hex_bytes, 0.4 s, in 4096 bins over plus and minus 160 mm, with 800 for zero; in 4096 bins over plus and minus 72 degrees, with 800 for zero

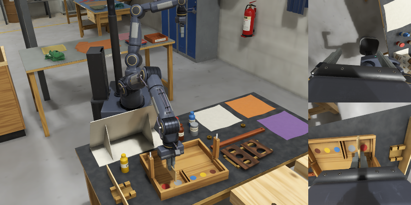R 38 913 1055, 0 100 -1, -93 0 -37, 5. L 170 578 2075, 0 100 0, 0 0 -100, 110. Base. Camera 1060, -2 48 88, 100 4 0

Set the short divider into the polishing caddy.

7264A490A7FB7FD80DFFF800800800800800800000800800800
